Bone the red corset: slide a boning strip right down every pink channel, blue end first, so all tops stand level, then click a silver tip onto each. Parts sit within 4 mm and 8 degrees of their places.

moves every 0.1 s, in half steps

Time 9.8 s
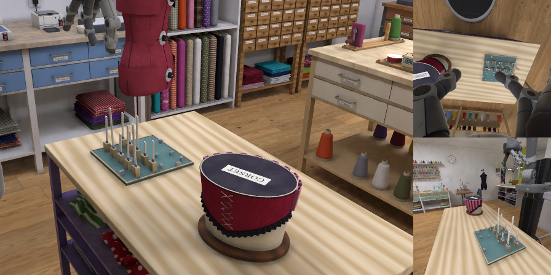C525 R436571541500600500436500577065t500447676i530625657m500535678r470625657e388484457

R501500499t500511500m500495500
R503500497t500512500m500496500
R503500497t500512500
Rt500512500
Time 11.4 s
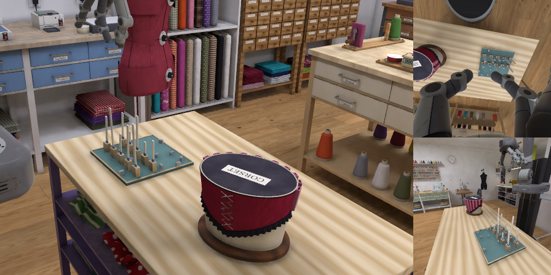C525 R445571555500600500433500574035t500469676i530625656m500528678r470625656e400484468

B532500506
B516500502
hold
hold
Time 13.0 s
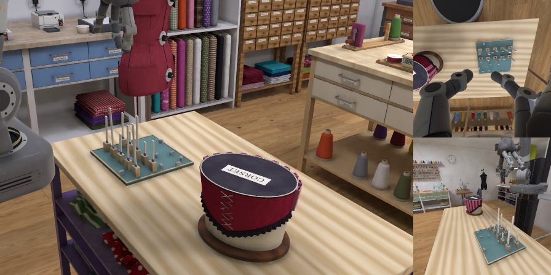C525 R446580568499600501454499589035t500470676i530625656m500528678r470625656e408485480

R482542533503536500500
R483542535503536500500
R483542535503536500500
R482542533503536500500
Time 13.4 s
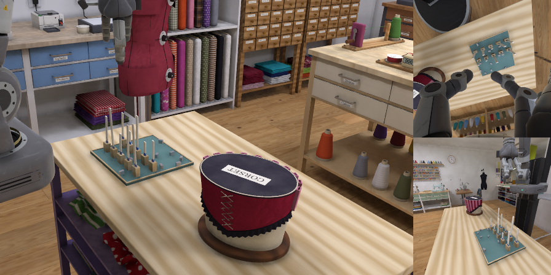C525 R442590576500600502481498598035t500470676i530625656m500528678r470625656e411487488

R482542533503536500500
R483542535503536500500
R485542533503536500500
R483542532503536500500
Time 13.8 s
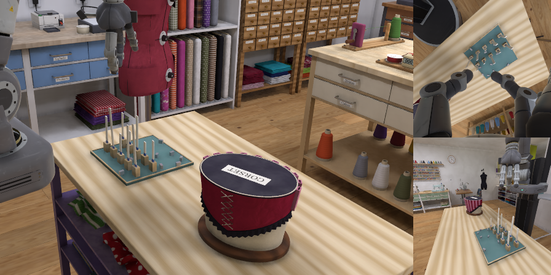C525 R439599584500600502509498600035t500470676i530625656m500528678r470625656e412491495

R483540529504536499500
R486540526504536499500
R488538525503536500500
R486538524503536500500
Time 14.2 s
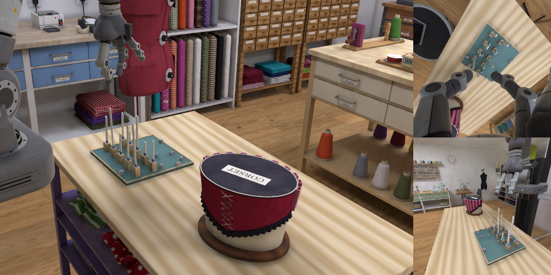C525 R435608590502600504537496593035t500470676i530625656m500528678r470625656e412494503

R489538521501536499500
R491538519503536497500
R489544521504534499500
R487552521503532500500
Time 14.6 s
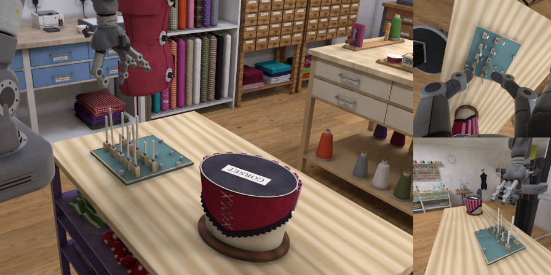C525 R433617595504600504561494579035t500470676i530625656m500528678r470625656e411498510

R489560518501534499500
R492560515501534499500
R497548508501526499500
R500534503501516499500
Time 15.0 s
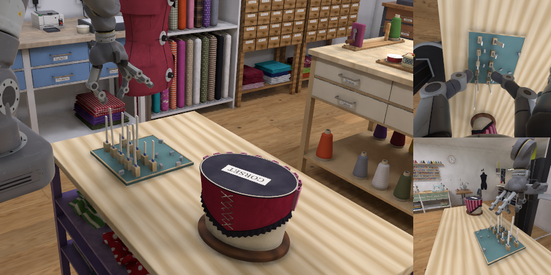C525 R432630598505600503578494562035t500470676i530625656m500528678r470625656e409503518

R499518499503508500500
hold
hold
hold
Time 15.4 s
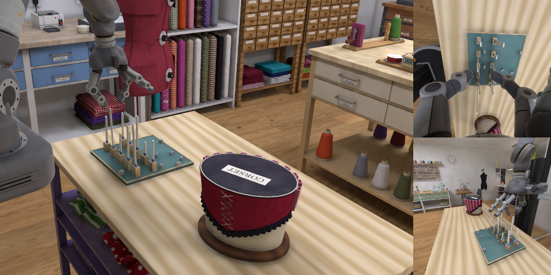C525 R431632598505600504580493559035t500470676i530625656m500528678r470625656e409504519

R500506500t500504500m500497500
R500514500t500505500m500496500
R499522499t500505500
R497526500t500505500m500496500
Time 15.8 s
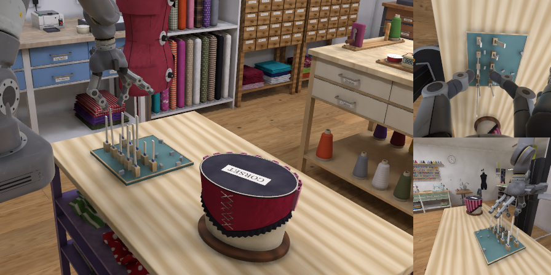C525 R431635598505600504580493559028t500474676i530625656m500525678r470625656e409505520

R497522500t500505500m500496500
R500516500t500505500m500496500
Rt500505500m500496500
Rt500505500m500496500
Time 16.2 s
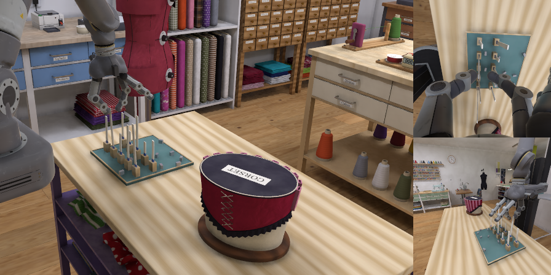C525 R431639598505600504580493559018t500479676i530625656m500520678r470625656e409506522

R500500500t500505500m500496500
Rt500505500m500496500
Rt500505500m500496500
Rt500505500m500496500
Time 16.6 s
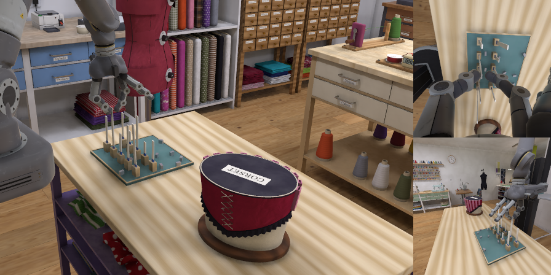C525 R431639598505600504580493559008t500485676i530625656m500516678r470625656e409506522

Rt500505500m500496500
Rt500505500m500496500
Rm500496500
R500496500t500503499i500499501m500495498r500499501
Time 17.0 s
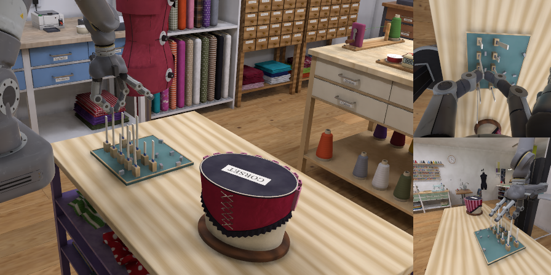C525 R431639598505600504580493559000t500489676i530625656m500513678r470625656e409506522

R500482500t500511494i500495505m500481491r500495505
R500464500t500519489i500493506m500470483r500493506
R501456499t500521488i500493506m500467481r500493506
R501458499t500521489i500492506r500492506
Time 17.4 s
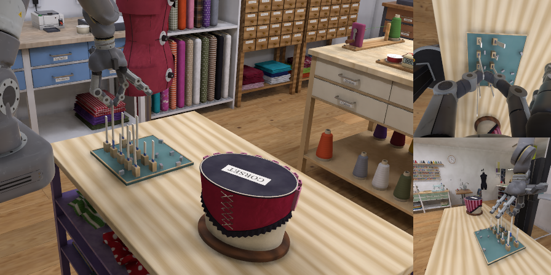C525 R431632598505600505580493559000t500491675i530619662m500511677r470619662e409503519

R500476500i500492506r500492506
Ri500492506r500492506
Ri500492505r500492505
Ri500492505r500492505
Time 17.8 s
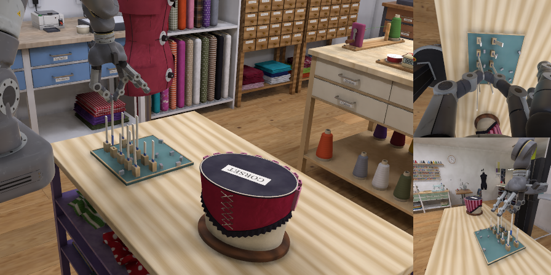C525 R431629598505600504580493559000t500491675i530609669m500511677r470609669e408502517

R501498499i500493504r500493504
R501488499i500493504r500493504
R503472497500498500500
R513450491i500495502r500495502
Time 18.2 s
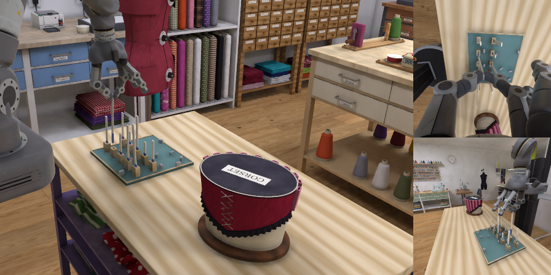C525 R431626598505600505580493560000t500491675i530601674m500511677r470601674e408501516

R527432483499498501500
R546428470499496501500i500497501r500497501
R564434460499496501500i500497501r500497501
R574444453497496503500
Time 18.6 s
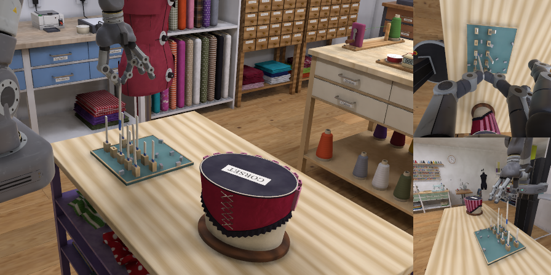C525 R441612592505600505578493562000t500491675i530597675m500511677r470597675e410495506

R578454452
R581462449497498500500
R582466448497496500500
R584468446499496501500
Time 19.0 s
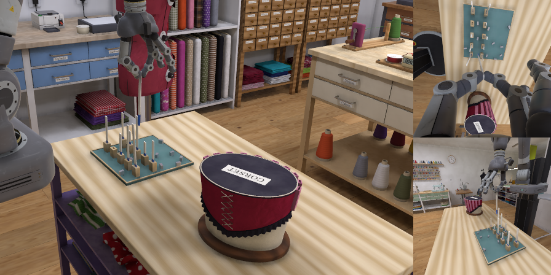C525 R458602580504600503577495564000t500491675i530595676m500511677r470595676e414492498

R584470446499498501500
R584470446499498501500
R584470446499496501500
R584474446
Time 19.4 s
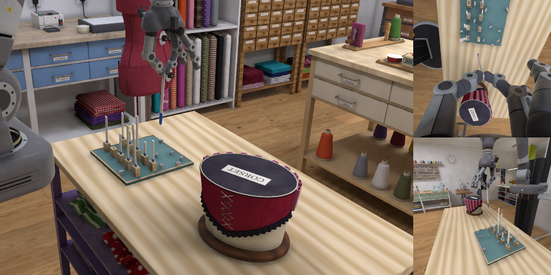C525 R477596568502600503575496566000t500491675i530595676m500511677r470595676e419491493

R585476448497498500500
R587480446497496500500
R587484446499496501500
R587486444
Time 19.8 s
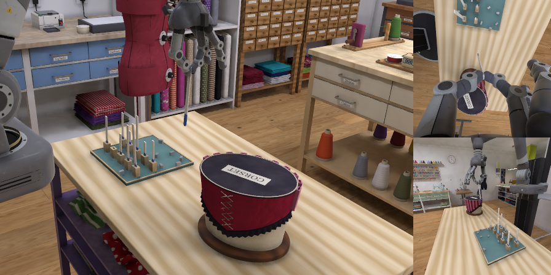C525 R495591556501600502573497568000t500491675i530595676m500511677r470595676e425492491

R587490444499498501500
R587494444497496500500
R588496445
R588498445500498500500
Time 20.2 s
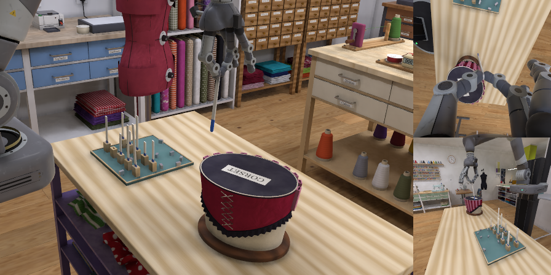C525 R515589544501600501572499569000t500491675i530595676m500511677r470595676e434495491

R587500444500496500500
R587502444
R588502445499498501500
R588502445499496501500
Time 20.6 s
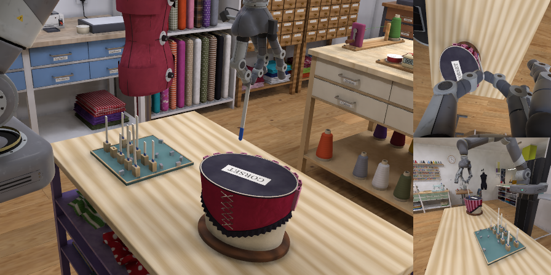C525 R531589533500600501571499571000t500491675i530595676m500511677r470595676e446502490

R585504445499496499500
R580508448499496499500
R570512454
R545518469
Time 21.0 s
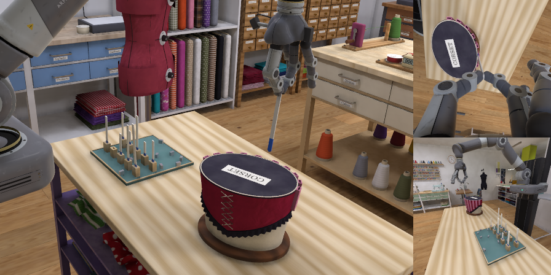C525 R551591519499600500568501573000t500491675i530595676m500511677r470595676e459511489

R519520485
R503510497
hold
R500500500
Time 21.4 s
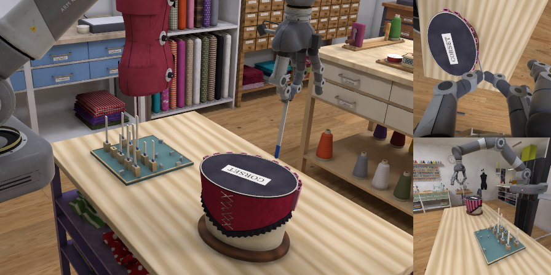C525 R554594517499600500568500573000t500491675i530595676m500511677r470595676e461512488

hold
R500500500500498500500
R500504500
R500508500
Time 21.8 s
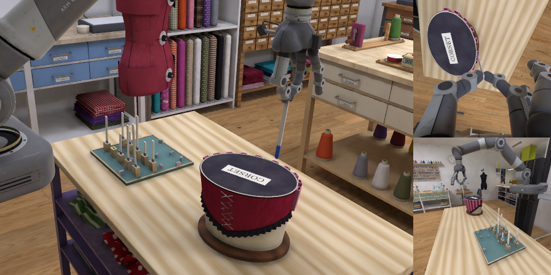C525 R554594517499600500568500574000t500491675i530595676m500511677r470595676e461512488

R500508500
R499508501503500500500
R497510500
R499510499
